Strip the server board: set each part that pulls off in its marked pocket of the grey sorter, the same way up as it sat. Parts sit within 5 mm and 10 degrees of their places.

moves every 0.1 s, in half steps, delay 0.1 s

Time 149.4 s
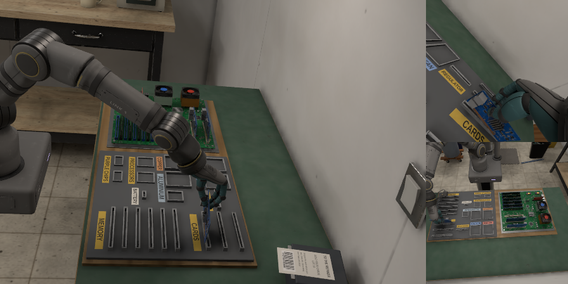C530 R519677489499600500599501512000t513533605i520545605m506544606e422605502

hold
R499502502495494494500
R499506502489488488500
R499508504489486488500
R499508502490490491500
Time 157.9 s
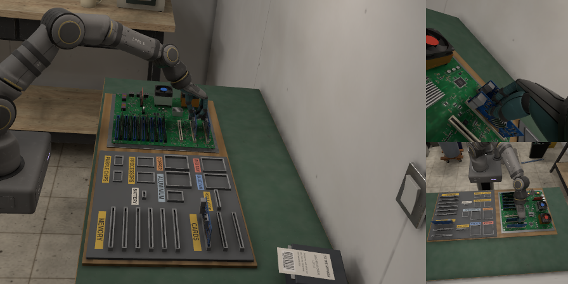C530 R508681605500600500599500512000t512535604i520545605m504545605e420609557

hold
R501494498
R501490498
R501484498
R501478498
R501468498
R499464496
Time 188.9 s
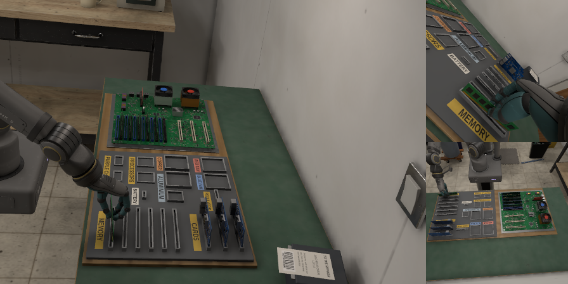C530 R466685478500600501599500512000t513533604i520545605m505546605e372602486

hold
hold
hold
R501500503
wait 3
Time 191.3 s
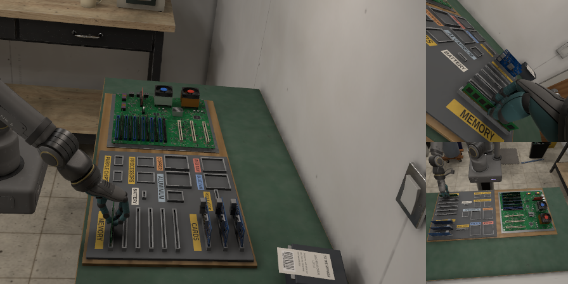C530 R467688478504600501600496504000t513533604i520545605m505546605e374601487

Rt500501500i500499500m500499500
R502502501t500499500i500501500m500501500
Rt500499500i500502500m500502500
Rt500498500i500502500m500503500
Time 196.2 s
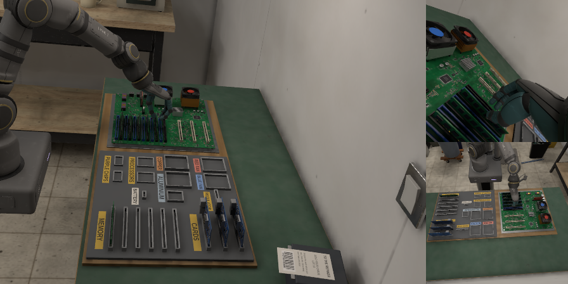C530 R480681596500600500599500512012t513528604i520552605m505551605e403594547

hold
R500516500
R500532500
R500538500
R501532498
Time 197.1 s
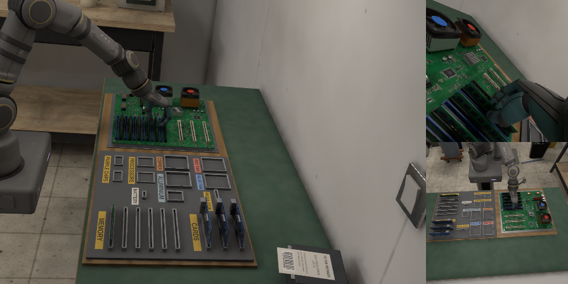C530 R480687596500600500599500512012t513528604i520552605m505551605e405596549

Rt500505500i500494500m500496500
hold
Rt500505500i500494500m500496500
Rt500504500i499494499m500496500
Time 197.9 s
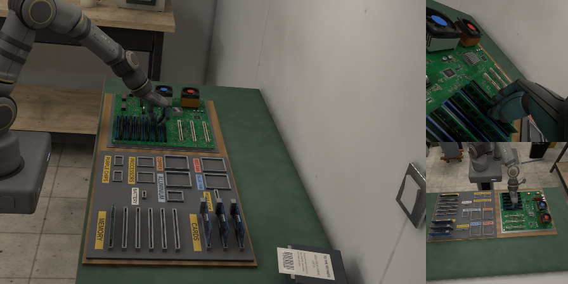C530 R480687596500600500599500512001t513532605i520545606m506546606e405596549

Rt502521490i497488495m499491495
Rt502520491
Rt502520491i496488495
hold
R501496498
R501492498
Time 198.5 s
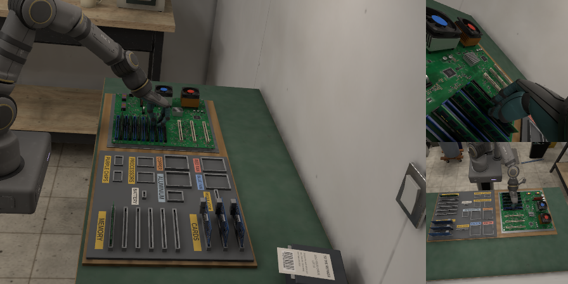C530 R480688597500600500599500512000t512534604i520544606m505545605e405596550

R501486498
R501480498
R501470498
R499466497
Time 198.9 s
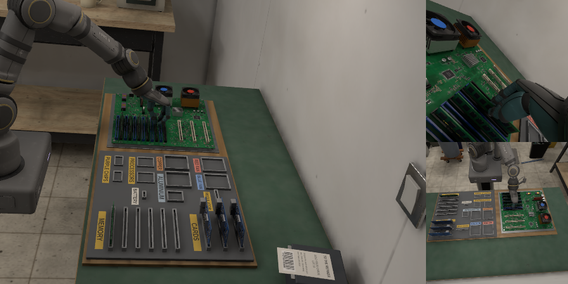C530 R480686596500600500599500512000t512534604i520544606m505545605e404596549

R501460498
R501456498
R501466498
hold
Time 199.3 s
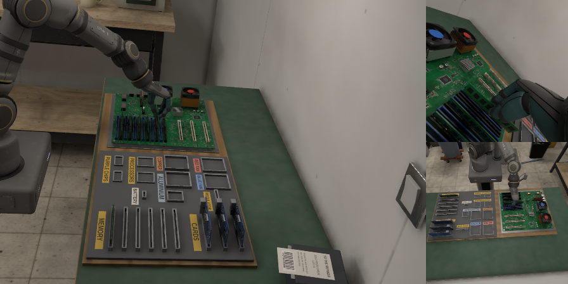C530 R480679596500600500599500512000t512534604i520544606m505545605e403594546

hold
hold
hold
R501496477t502516494i498491497m499494497
R500494454t502513495i499493497m499495497
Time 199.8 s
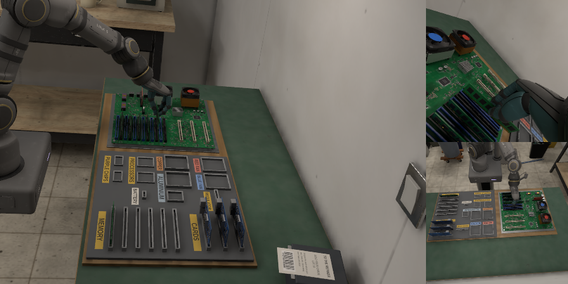C530 R480678596500600500599500512000t512534604i520544606m505545605e402594545

R498492422t502510496i499494497m500496498
R497494396t501509497i499495498m500497498
R496496375t501508498i499496499m500497499
R495500362t501507498
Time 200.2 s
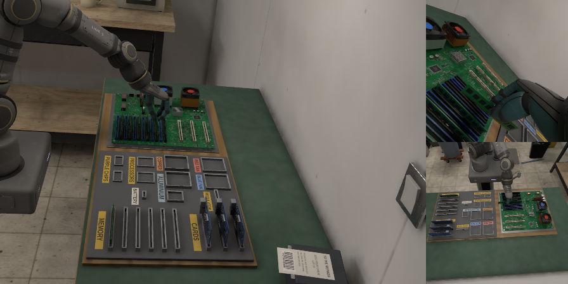C530 R480677584500600500599500512000t512533604i521544606m505546605e399591540

R495500358t501506498
R495500356
R495502356t501506498i499497498
R495502356i499497499m500497499
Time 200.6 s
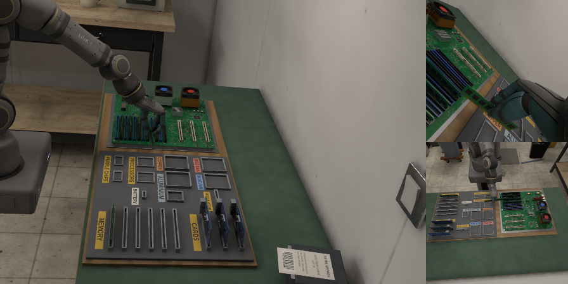C530 R478677561500600500599500512000t512533605i521544606m505546605e393588530

R496502354t502506499
R496502354
R496502354
R495502356
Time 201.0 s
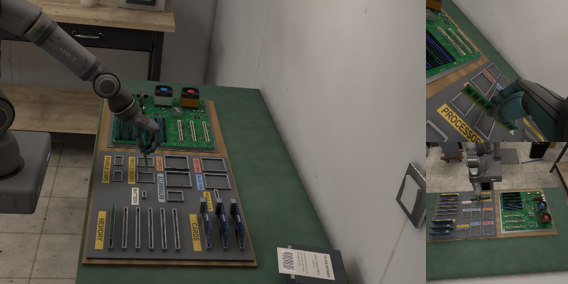C530 R477677537500600500599500512000t513533605i521544606m506546606e387588523

R495504356t501505498
R495504356e498506453
R496504354
R496502354i499497499
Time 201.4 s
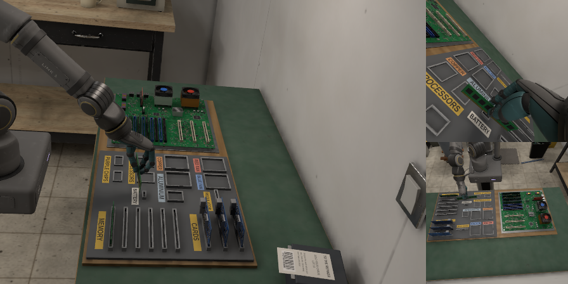C530 R476678514500600501599500512000t513533605i521544606m506546606e385588516

R495504351
R496506354
R495514370
R494522393
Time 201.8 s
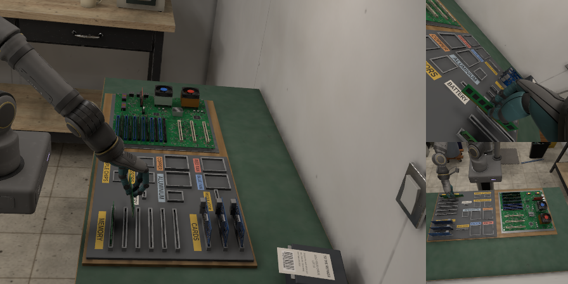C530 R475678494500600501599499512000t513532605i521544606m505546606e385591506

R495530429
R498532461
R500526485
hold
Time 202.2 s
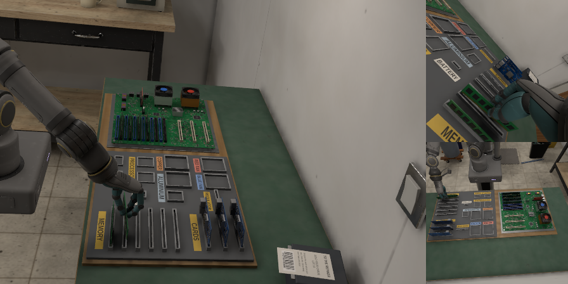C530 R474683479500600500599500512000t513532605i521544606m505546606e386595496

hold
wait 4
R499500502
hold
hold
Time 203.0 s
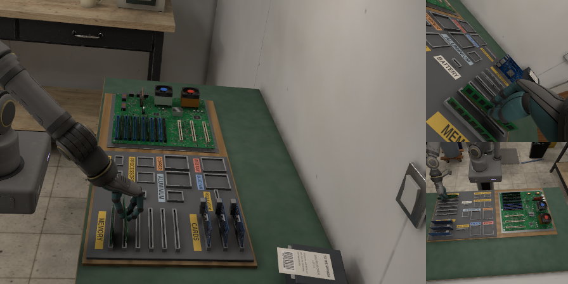C530 R474684479500600500599500512000t513532605i521544606m505546606e386595495

hold
R502502501501508496500
R502504501503514490500
R502506501503516490500
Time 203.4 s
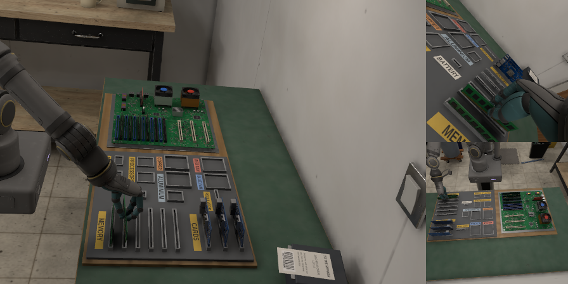C530 R474684479501600500599499510000t513532605i521544606m505546606e386595495

R500508500502512492500
R500510500
R502510501
R502508501501500498500
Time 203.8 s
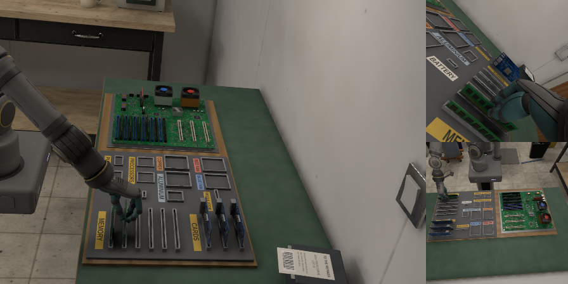C530 R474686479505600501600495503000t513532605i521544606m505546606e384595494

R502508501
R500508500
hold
R500504500
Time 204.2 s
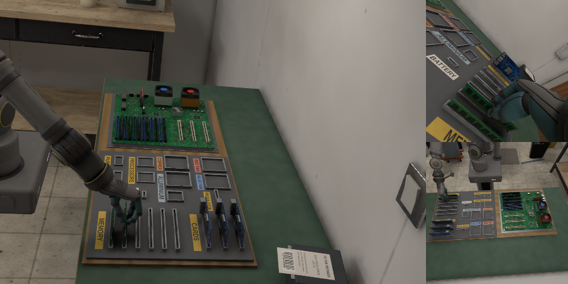C530 R474687479506600502600494504000t513532605i521544606m505546606e384596493

hold
hold
hold
R502504501
R502506501
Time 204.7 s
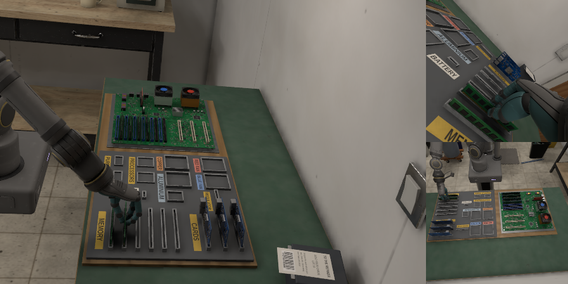C530 R474687479506600501600494504000t513532605i521544606m505546606e384596492

R502508501
R502508501t501504499i500498500m500498499
Rt500501500i500499500m500499500
Rt500499500i500501500m500501500
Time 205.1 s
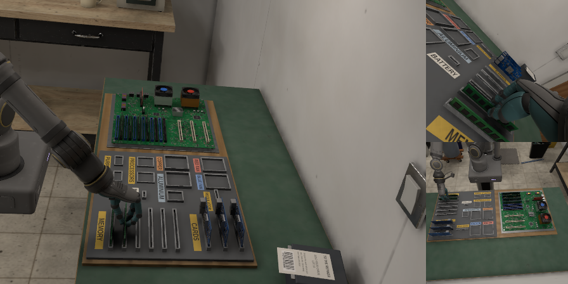C530 R474689479506600501600494504000t513532605i521544606m506546606e385597491

Rt500499500i500503501m500502500
Rt500498500i500503500m500503500
Rt500498500i501506501m500503500
Rt500495500i500508500m500505500
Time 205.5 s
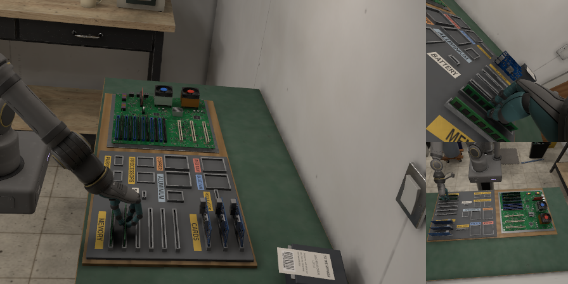C530 R474689479506600501600494504004t512530605i521545606m506547606e385597491

Rt500497499i500509500
Ri500507500
Ri500502499m500501500
hold
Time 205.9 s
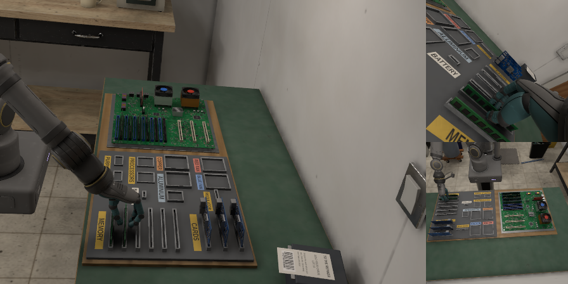C530 R474689479506600501600494504013t512527604i520553607m506552606e385597491

hold
hold
R501480503
R501462511i500499499m500499499
R503454543499498502500t500501501i500499500m500499500
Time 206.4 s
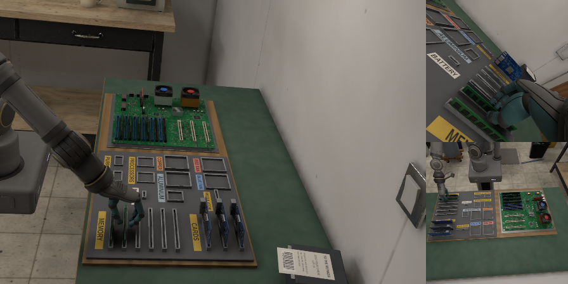C530 R474688479506600502600494504013t512527604i520552606m506552606e384597492

R504462581t500501500
R504478614
R504490633499498502500
R501496641499496502500
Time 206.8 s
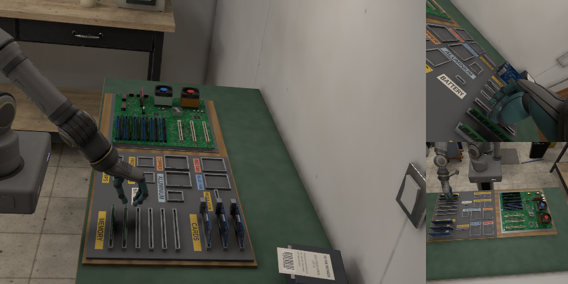C530 R475681492505600501600495504011t512528604i520551606m506551606e384592501

R503498644499496502500
R501498643501496503500
R499498642501496504500
R498498644
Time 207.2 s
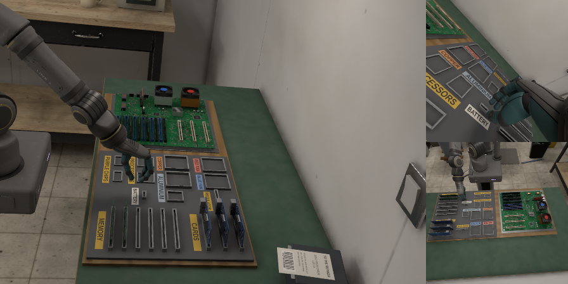C530 R475681515504600500600496506011t512528604i520551606m506551606e385589514

R496498646501496503500
R495498647501496503500
R497496650
R497496650501496503500
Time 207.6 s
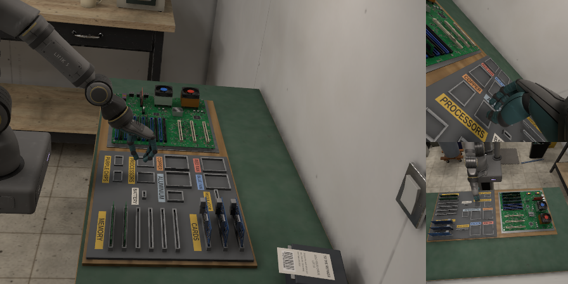C530 R475681539502600500600498508011t512528604i520551606m506551606e386588524

R498496652
R497496650
R495496647502498501500
R496496646
